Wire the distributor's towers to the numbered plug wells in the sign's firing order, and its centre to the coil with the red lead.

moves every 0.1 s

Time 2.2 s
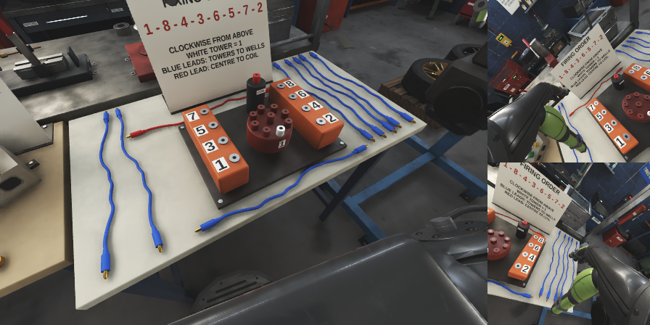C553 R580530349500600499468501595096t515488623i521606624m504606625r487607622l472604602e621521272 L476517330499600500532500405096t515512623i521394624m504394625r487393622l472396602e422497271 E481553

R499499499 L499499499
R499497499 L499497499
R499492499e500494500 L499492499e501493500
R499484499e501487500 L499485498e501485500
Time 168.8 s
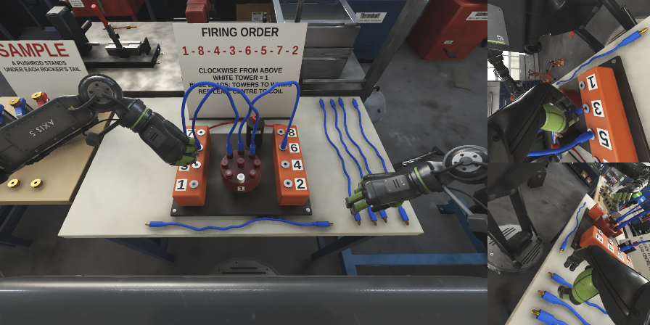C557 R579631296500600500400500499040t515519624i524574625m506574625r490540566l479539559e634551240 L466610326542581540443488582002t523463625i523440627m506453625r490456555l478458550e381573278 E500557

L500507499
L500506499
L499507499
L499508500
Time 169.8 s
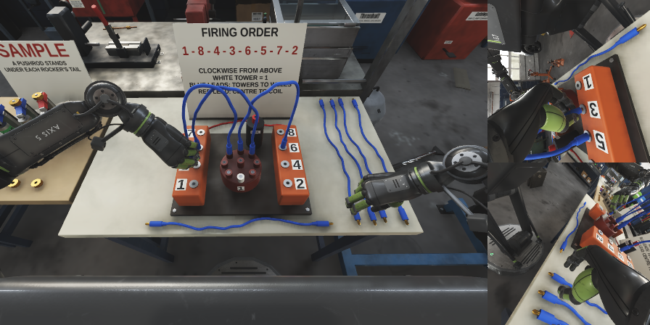C557 R579631296500600500400500499040t515519624i524574625m506574625r490540566l479539559e634551240 L466613326542581541443488582002t523463625i523440627m506453625r490456555l478458550e381575277 E500557

L498502500t497475488i498515493m499504494r499501502l500500503
L498501500t493500498i500499498m500485501r500504507l501502507
Lt492510500i500494499m500482501r500503510l500502505
L498500499t493512500i499495498m501482500r500502510
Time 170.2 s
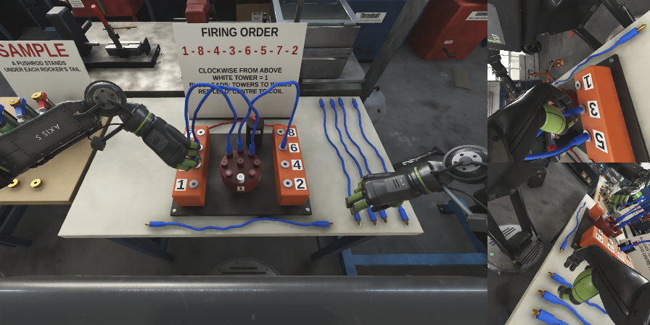C557 R579631296500600500400500499040t515519624i524574625m506574625r490540566l479539559e634551240 L466613326542581541443489582007t519463623i524436626m505445625r490459558l479459555e381574277 E500557

Lt495512501m501487499r500500508l500500502
Lt499504500i500499499m501495499r500500505l500500502
Lm500501500r500499504
L500500499501499498500t501498500i500501501l500500501
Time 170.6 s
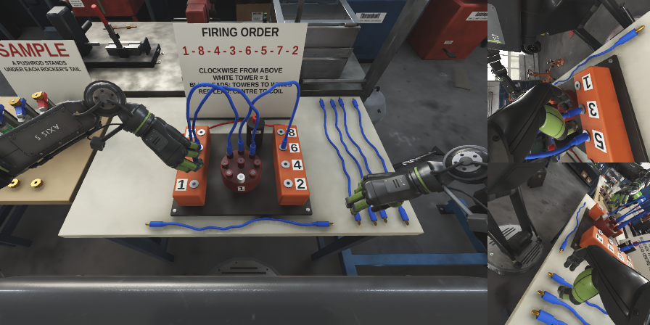C557 R579631296500600500400500499040t515519624i524574625m506574625r490540566l479539559e634551240 L466613326542581541443488582027t514474624i524433625m507431625r490460567l478460558e381574277 E500557

L499500498503499495500m500503500
L498500497505499492500l501500501
L498501497507499489500
L498502497508498488500r500499500
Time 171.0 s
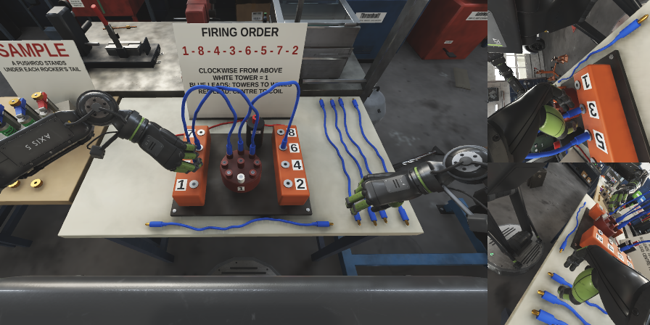C557 R579631296500600500400500499040t515519624i524574625m506574625r490540566l479539559e634551240 L465613326550573547441490580024t514473624i523434626m507434625r490459569l479460559e378575271 E500557

L499502497508498488500r500500499l500501501
L499501497507499488500
L499501498507499488500r500500498
L498502498508498488500r500500498
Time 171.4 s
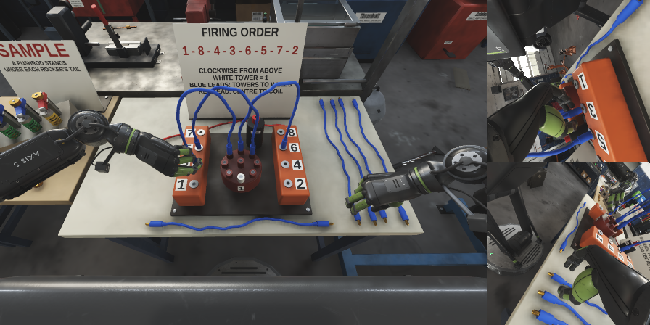C557 R579631296500600500400500499040t515519624i524574625m506574625r490540566l479539559e634551240 L466614325560557555437492577024t514473624i523434626m507434625r490459568l479461560e375576263 E500557

L498502497508498488500
L498502497508498488500
L499502497508498488500
L499502497507499489500
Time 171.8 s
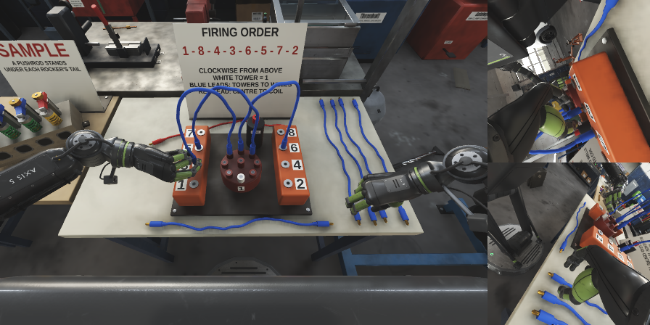C557 R579631296500600500400500499040t515519624i524574625m506574625r490540566l479539559e634551240 L465614325567539563433495574024t514473624i523434626m507434625r490459566l479461560e374579255 E500557

L499502498507499489500
L500502498508498488500
L500502498508498488500
L499501498506499491500
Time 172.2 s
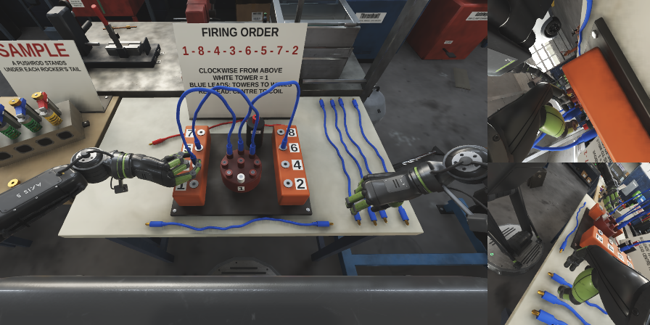C557 R579631296500600500400500499040t515519624i524574625m506574625r490540566l479539559e634551240 L465615324571519568431499572024t514473624i523434626m507434625r490459566l479461560e375584250 E500557

L499501498504499494500
hold
L500499499501500499500
hold
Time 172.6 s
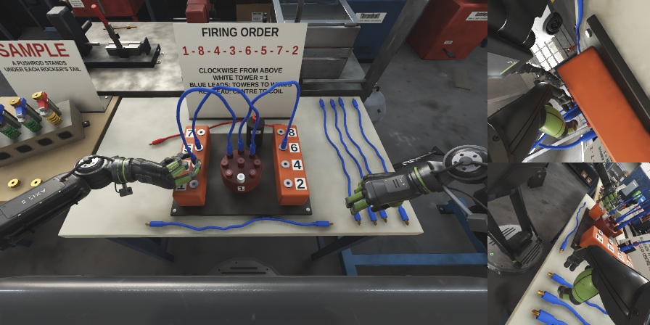C557 R579631296500600500400500499040t515519624i524574625m506574625r490540566l479539559e634551240 L465615324571512569430500572024t514473624i523434626m507434625r490459566l479461560e376587248 E500557

hold
hold
Lt501495500i500506500m500504500
L499500500
Li500506500m500505500
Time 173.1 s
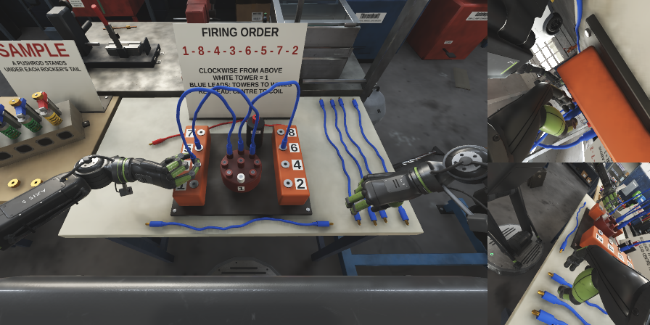C557 R579631296500600500400500499040t515519624i524574625m506574625r490540566l479539559e634551240 L465615324571512569430500572016t515469624i523439626m507437625r490459566l479461560e376587249 E500557

L500499500t500496500i500506499m500505500
Lt500496500i500501499m500505500
Lt500501500m500505500
Lm500502500
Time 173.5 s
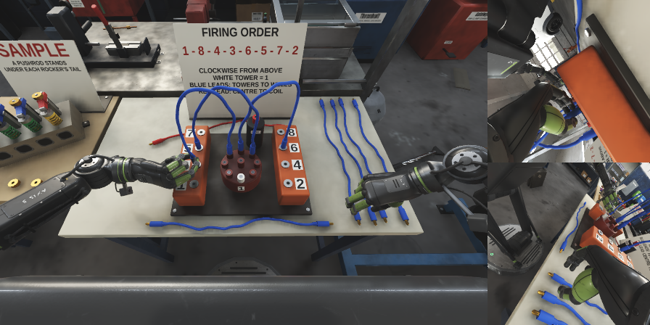C557 R579631296500600500400500499040t515519624i524574625m506574625r490540566l479539559e634551240 L465615324571512569430500572013t515468625i524439625m507441626r490459566l479461560e376587249 E500557

Lt500494498i499504499m499502499r500500499l500500499
Lt501487497i499507499m499503498r500500497l501500497
Lt501483495i499508498m499505497
Lt501485496m500506497r500500497
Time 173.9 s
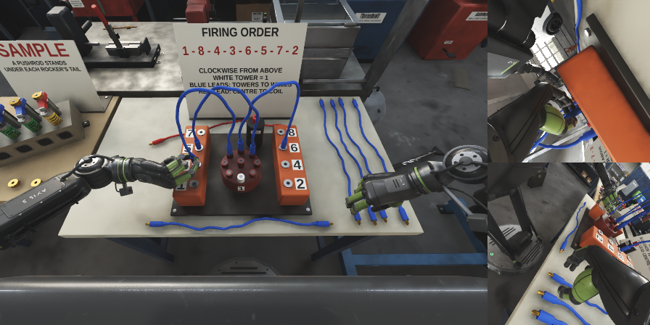C557 R579631296500600500400500499040t515519624i524574625m506574625r490540566l479539559e634551240 L465615324571512569430500572010t515466624i524441625m506441625r490459564l479461557e376587249 E500557

Li499508497r500500497l501500497
hold
Lr500500497
Lr500500497l500500498
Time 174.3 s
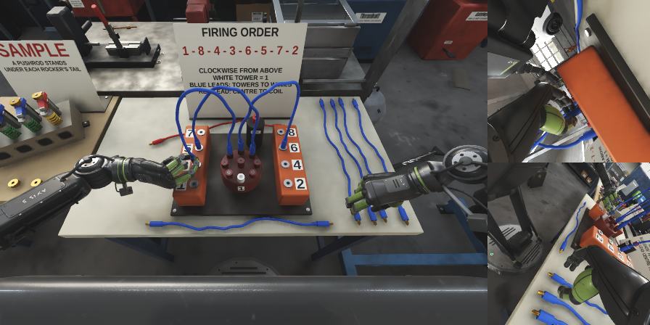C557 R579631296500600500400500499040t515519624i524574625m506574625r490540566l479539559e634551240 L465615324571512569430500572010t515466624i524441625m507442625r490460561l479461555e376587249 E500557

hold
hold
Lt502475490i497514495m499512495r500499498l500499499
Lt505461479i496521491m498519490
Lt506455473i495525488m498522487l500499499
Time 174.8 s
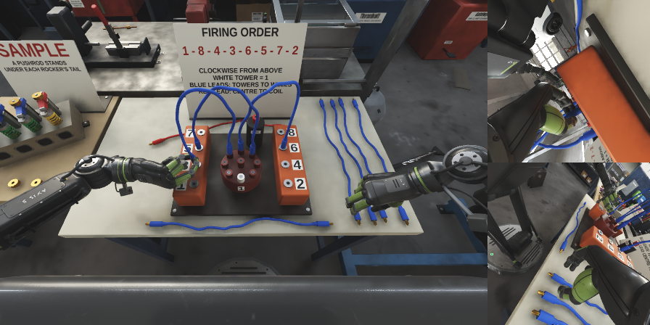C557 R579631296500600500400500499040t515519624i524574625m506574625r490540566l479539559e634551240 L465615324571512569430500572008t516465624i523441625m509442625r490459558l479460553e376587249 E500557

Lm497522487r499499499l500499499
Li495525488r499499499
Ll500499499
L499500500r500499499l500499499
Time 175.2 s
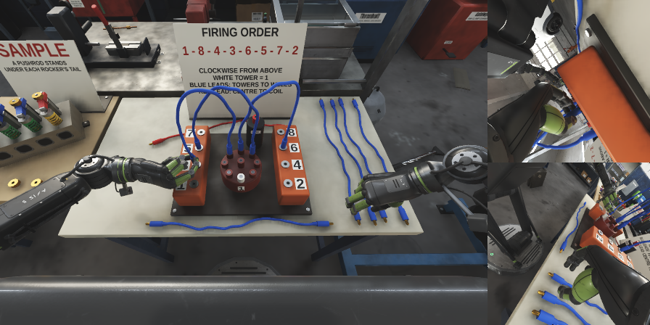C557 R579631296500600500400500499040t515519624i524574625m506574625r490540566l479539559e634551240 L465615324571512569430500572008t515465624i524442625m507442625r490458557l478459552e376587249 E500557

L498503501
L497507502
L497510503
L496513504
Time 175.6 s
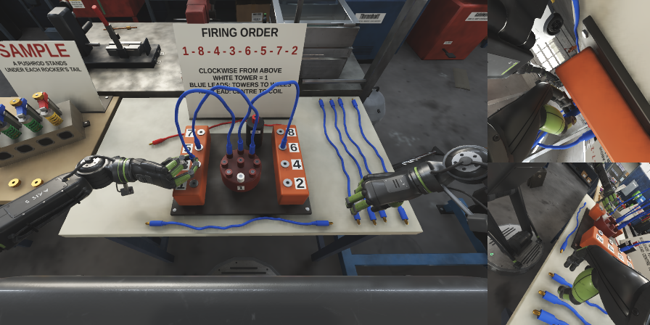C557 R579631297500600500400500499040t515519624i524574625m506574625r490540566l479539559e634551241 L465616325572511569431500572008t514464624i523441625m507442625r490457556l478458551e376588250 E500557

L494516506
L493518507
L492517507
L492517508
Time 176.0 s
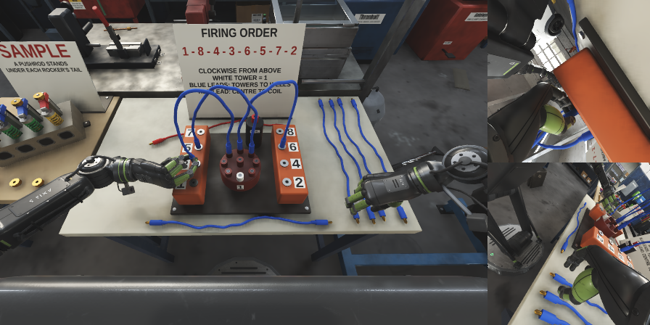C557 R579631297500600500400500499040t515519624i524574625m506574625r490540566l479539559e634552242 L464616326573510568432501573008t513464623i523441626m506441625r490457556l478458551e376589251 E500557

L493516508498498503500
L494516506497498504500
L495516505498498504500
L496516504500498503500
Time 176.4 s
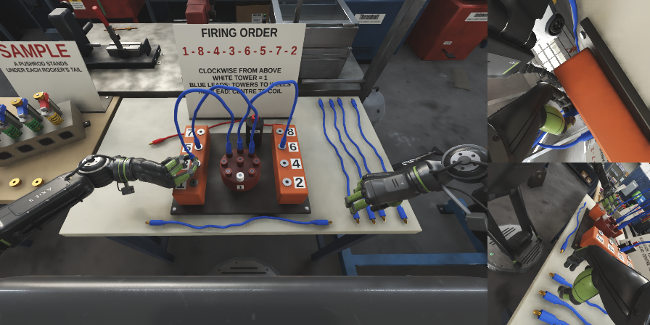C557 R579631297500600500400500499040t515519624i524574625m506574625r490540566l479539559e634552242 L464616326573511568432501573008t513464623i523441626m506441625r490457556l478458551e377589251 E500557

L497512503500498502500
L498507502
L499502501
L501499500
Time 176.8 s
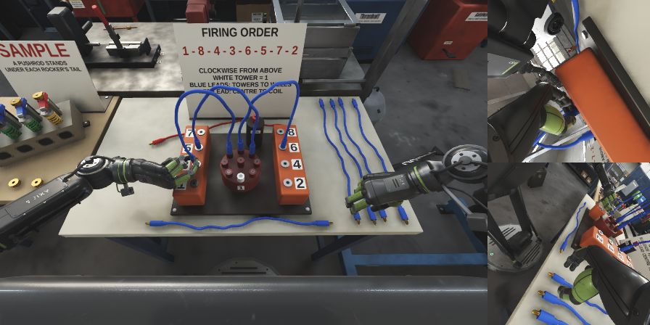C557 R579631297500600500400500499040t515519624i524574625m506574625r490540566l479539559e634551241 L465616325572511569431501572008t514464624i523441626m507442625r490457556l478458551e376588249 E500557

L501499500
hold
hold
L499503501
L497507503
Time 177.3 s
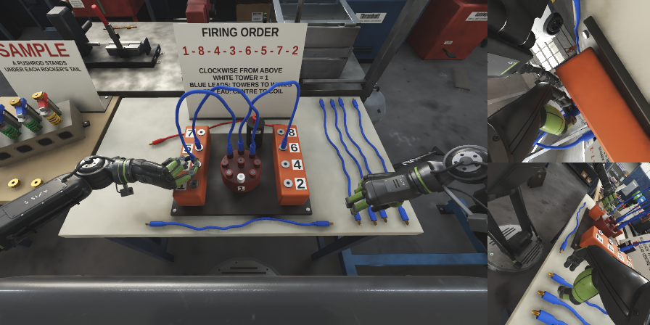C557 R579631296500600500400500499040t515519624i524574625m506574625r490540566l479539559e634551240 L465616324572512569431500572008t515464624i523441626m507442625r490457556l478458551e376588249 E500557

L496510504
L495513505
L494516506
L493519507
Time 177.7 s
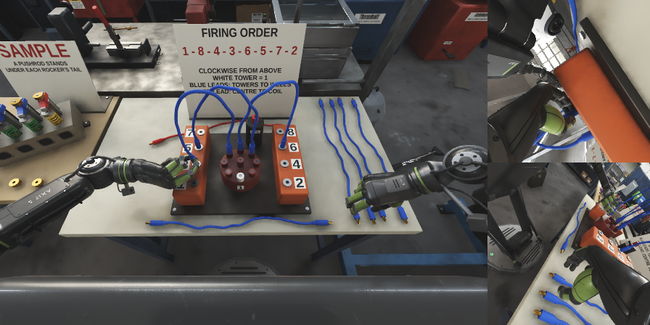C557 R579631297500600500400500499040t515519624i524574625m506574625r490540566l479539559e634551242 L464617325572510568431501573008t513464623i523441626m507441625r490457556l478458551e377589250 E500557

L493518508497498504500
L493517509495498506500
L492517510
L490518510499498503500
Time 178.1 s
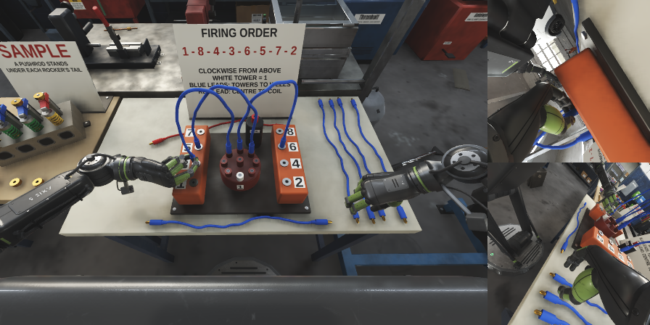C557 R579631298500600500400500499040t515519624i524574625m506574625r490540566l479539559e633552243 L464617327573513567432501573008t512463623i523440626m506441625r490457556l478458551e376589252 E500557

L490518508503497500500
L490519506505497498500
L491519505504497498500
L492518504502497500500
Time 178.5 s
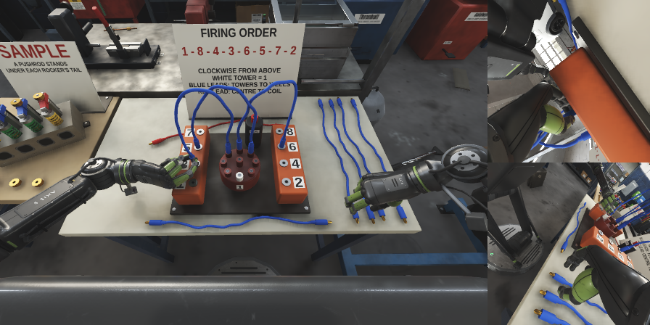C557 R578631298500600500400500499040t515519624i524574625m506574625r490540566l479539559e633552243 L463617326573504568432501573008t512462623i523439626m506440626r490457556l478458551e378592250 E500557

L494517503499498504500
L495514503496498506500
L495512504494498508500
L496512505493498510500
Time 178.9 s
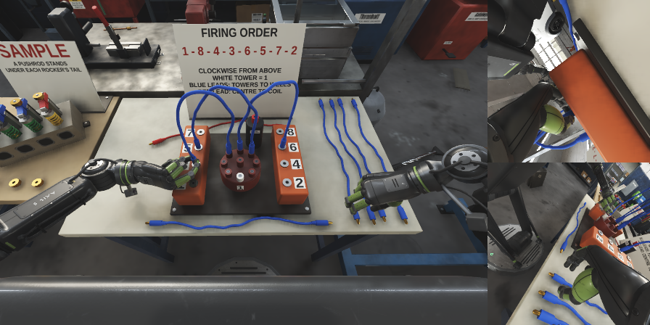C557 R579631297500600500400500499040t515519624i524574625m506574625r490540566l479539559e634552242 L464618326572509568431501573007t511462623i523439626m506439626r490457556l478458551e377590250 E500557

L495512506493498509500
L494513508495498507500
L492514507500499502500
L491514506504498498500
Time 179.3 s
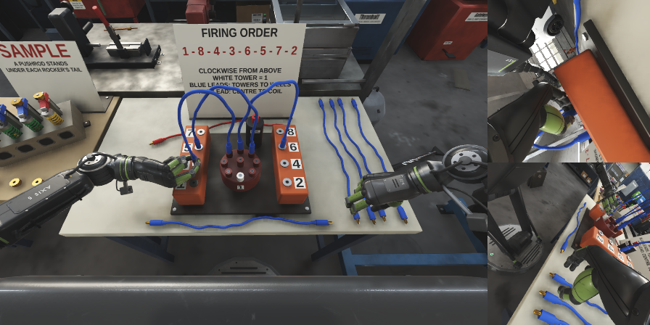C557 R579631297500600500400500499040t515519624i524574625m506574625r490540566l479539559e634552242 L464618326572516568431501573007t512461623i523439626m507439626r490457556l478458551e376588252 E500557

L493510504504498498500
L496504501
L498498500
L500495498
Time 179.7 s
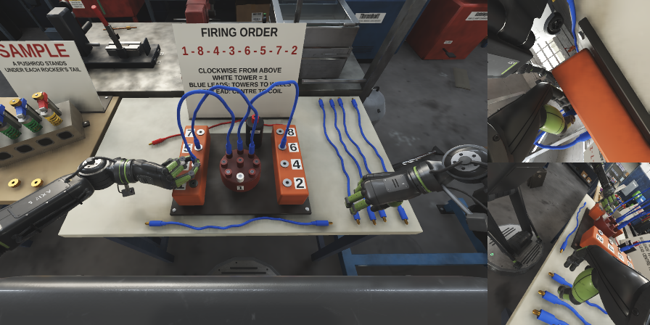C557 R579631297500600500400500499040t515519624i524574625m506574625r490540566l479539559e634551241 L465617325571512569431501572008t514462623i524439626m507439626r490457556l478458551e376589249 E500557

L500495498
hold
hold
hold
L500497499t504467483i496521492m497519490
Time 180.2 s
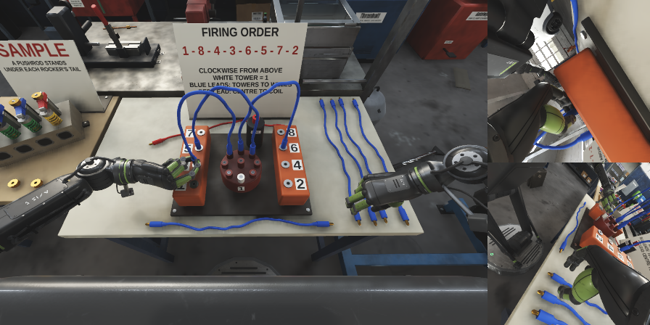C557 R579631296500600500400500499040t515519624i524574625m506574625r490540566l479539559e634551240 L465617324571512569430500572008t515462623i524439626m508439626r490457556l478458551e376588248 E500557

L500498499t501488496i499507498m499507497
Lt500501500i500499500m501499500
L499498498t500503500i500497500m503497500
L498498497t499504500i499495500m501495500
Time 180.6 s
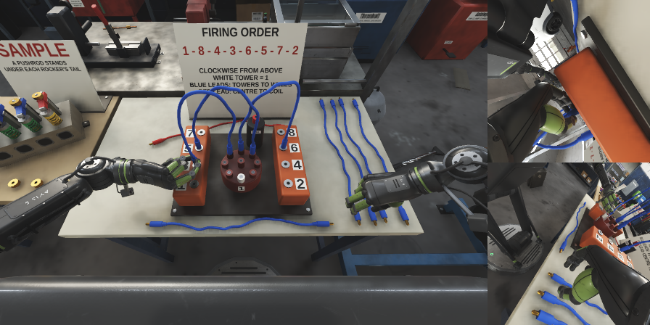C557 R579631296500600500400500499040t515519624i524574625m506574625r490540566l479539559e634551240 L465616324571512569430500572012t516465624i524437627m507437627r490457556l478458551e376588248 E500557

L496497495t499517500i500485499m500485499r500501502l501502502
L492495490498499500500t499517500i500488499m500488499r500502506l501503503e492487493
L488492486497496498500t500512500i500492499r500500505l500501504e488480487
L486492485494492496500i500499499m499499499r500501503l500501503
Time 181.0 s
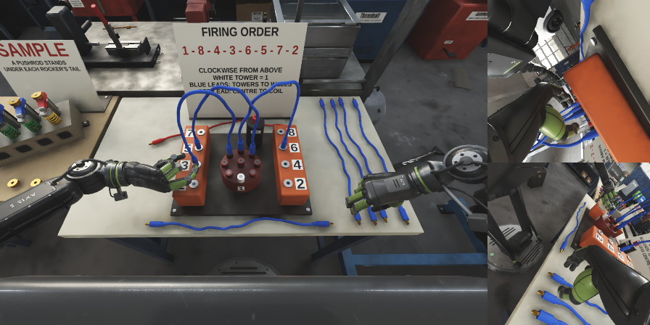C557 R579631296500600500400500499040t515519624i524574625m506574625r490540566l479539559e634551240 L462614321569513571428503570041t515481624i524425626m507425626r490459561l479461554e373582245 E500557

L487493486491489494500t500500501i500501500r500500502l500500502
L489495488489487493500r500500502l500500502
L491497491489487493500r500500502
L491498494489487493500r500500502l501500502
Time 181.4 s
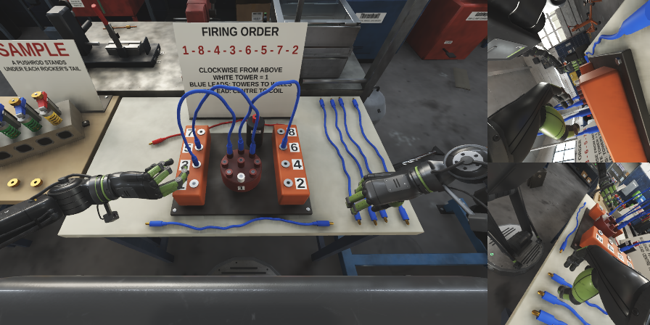C557 R579631296500600500400500499040t515519624i524574625m506574625r490540566l479539559e634551240 L457612316557519580418520554040t515481625i524425625m506425625r490459563l478461557e369573237 E500557

L491499496489487493500r500500502l501500502
L492499498489486493500r500500502
L493499500490486493500l500500502
L493500502490487493500r500501501
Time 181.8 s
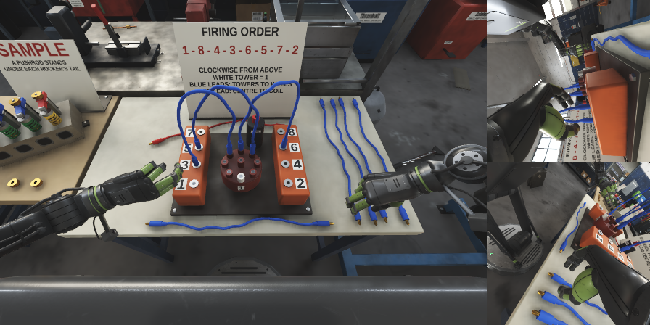C557 R579631296500600500400500499040t515519624i524574625m506574625r490540566l479539559e634551240 L453612316542527587412536531040t515481625i524426626m506425625r490459566l479461559e369570232 E500557

L493501503490487493500
L493501505490486493500
L493501507490486493500
L492501508490486492500
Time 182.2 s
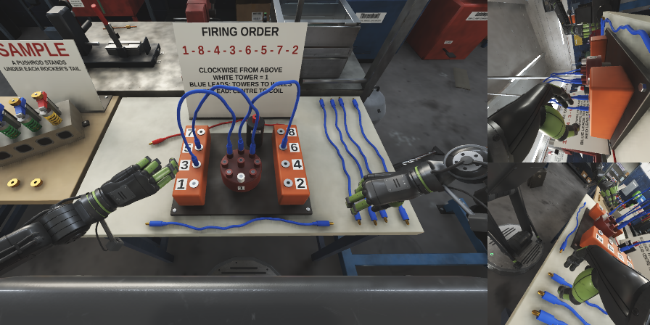C557 R579631296500600500400500499040t515519624i524574625m506574625r490540566l479539559e634551240 L449613318529536589412547510040t515481625i524426626m506425625r490460566l478461560e371575224 E500557

L492502509490486492500
L493502510490487493500
L493502512490487493500
L492502513490486492500
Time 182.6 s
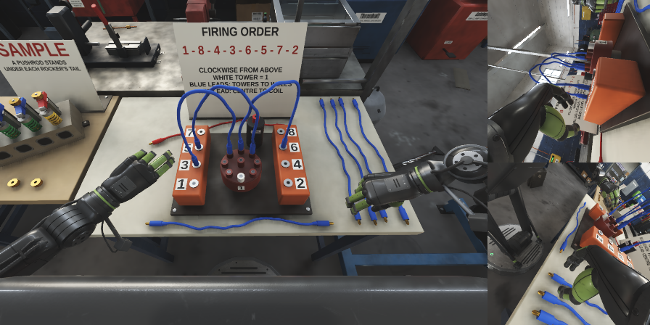C557 R579631296500600500400500499040t515519624i524574625m506574625r490540566l479539559e634551240 L446614322516547587419556484040t515481625i524426626m506425625r490460566l478461560e377586217 E500557

L492503514490486492500
L492503515490486493500
L492503516490486493500
L491503516490487492500
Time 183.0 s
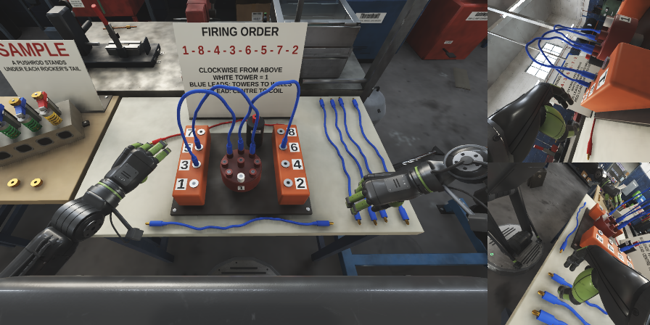C557 R579631296500600500400500499040t515519624i524574625m506574625r490540566l479539559e634551240 L441616329503561579434560456040t515481625i524426626m506425625r490460566l478461560e390602213 E500557

L491503517490486492500
L491503518490486493500
L491503519490486493500
L490504519490486492500
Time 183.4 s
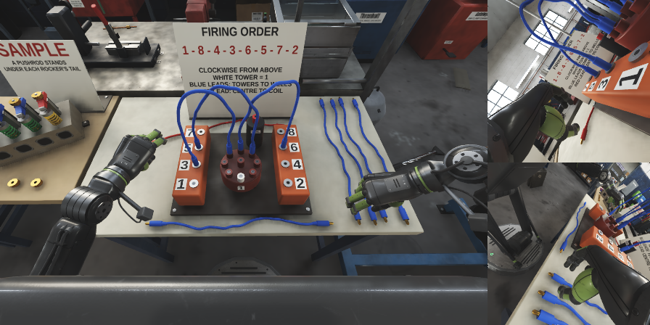C557 R579631296500600500400500499040t515519624i524574625m506574625r490540566l479539559e634551240 L437618336496571570450559437040t515481625i524426626m506425625r490460566l478461560e407617219 E500557

L490504519490487492500
L490504520490487493500
L490503520490486493500
L491503519490486493500
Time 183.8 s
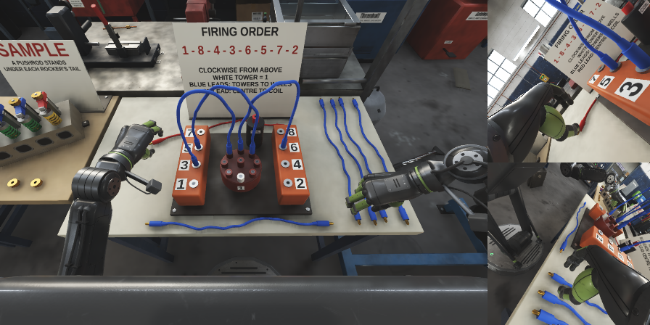C557 R579631296500600500400500499040t515519624i524574625m506574625r490540566l479539559e634551240 L433621345491583555474552418040t515481625i524426626m506425625r490460566l478461560e420625232 E500557

L491503518490487493500
L491504518489487493500
L490504518489486493500e512499535
L491503517489486494500e503495533
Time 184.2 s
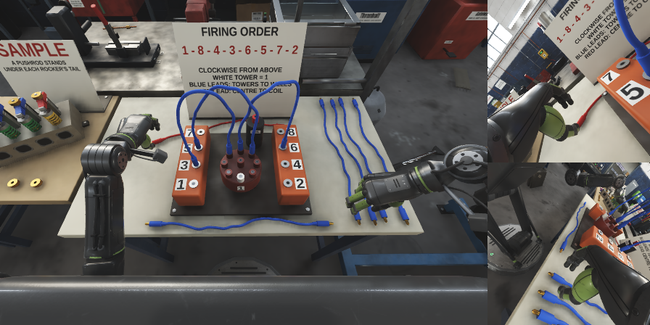C557 R579631296500600500400500499040t515519624i524574625m506574625r490540566l479539559e634551240 L429623352491592539497539408040t515481625i524426626m506425625r490460566l479461560e427627247 E500557

L491503516489486494500e503494533
L492504515489487494500e499493531
L493505513490487494500e498492529
L493505511490486495500e500491528
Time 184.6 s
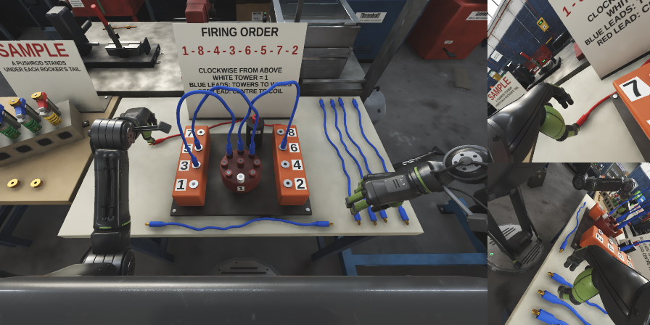C557 R579631296500600500400500499040t515519624i524574625m506574625r490540566l479539559e634551240 L426626358494597522520523405040t515481625i524426626m506425625r490460566l479461560e427624261 E500557

L494505510489486495500e497489527
L495505508490487495500e498490524
L496507505491489496500
L497508502492491497500
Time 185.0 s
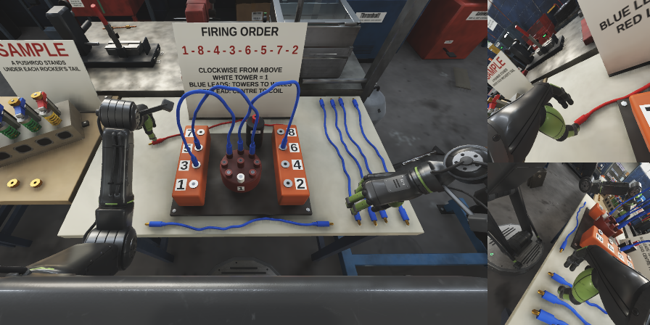C557 R579631296500600500400500499040t515519624i524574625m506574625r490540566l479539559e634551240 L424629362498600506539506408040t515481625i524426626m506425625r490460566l479461560e428620271 E500557

L498506501494492498500e501494510
L499503500e497496505
L499501499499499499500
L499500499
